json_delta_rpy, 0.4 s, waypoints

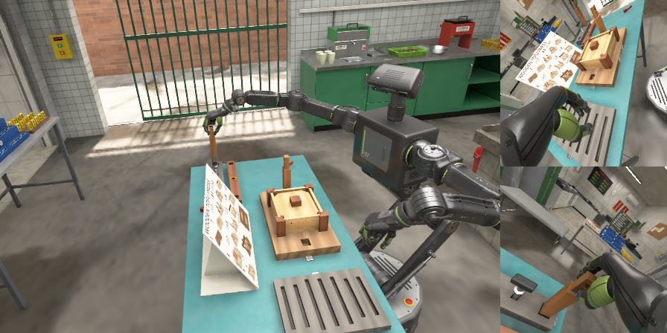R 628 -572 234, 25 -7 -97, 93 -25 26, 16, tips 15 30 124, 24 61 126, 6 61 125, -9 40 60, -21 40 55. L 403 379 196, 1 0 -100, -50 87 0, 19, tips 15 -30 125, 24 -64 126, 6 -64 125, -10 -41 66, -22 -39 59. Base. Camera 997 945 903, -30 -82 -49, -92 38 -6

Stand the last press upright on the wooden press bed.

{"right": {"position": {"x": -3.3, "y": 16.0, "z": 69.2}, "rotation": {"roll": -0.1, "pitch": 0.0, "yaw": 0.0}, "grip": 0.01, "thumb": {"thumb_x": 2.2, "thumb_y": 16.9, "thumb_z": -5.1}, "index": {"index_x": -1.7, "index_y": -9.9, "index_z": -3.2}, "middle": {"middle_x": -0.4, "middle_y": -7.5, "middle_z": -3.0}, "ring": {"ring_x": 0.0, "ring_y": 0.4, "ring_z": -2.7}, "little": {"little_x": -0.1, "little_y": -0.3, "little_z": -1.7}}, "left": {"position": {"x": 0.0, "y": 0.4, "z": -0.1}, "thumb": {"thumb_x": 0.2, "thumb_y": 0.6, "thumb_z": 0.0}, "middle": {"middle_x": 0.2, "middle_y": -0.6, "middle_z": 0.1}, "ring": {"ring_x": 0.0, "ring_y": 0.0, "ring_z": 0.1}, "little": {"little_x": 0.5, "little_y": 0.1, "little_z": -0.5}}, "base": {"forward": -0.1, "left": 0.0, "turn_left": 0.0}}
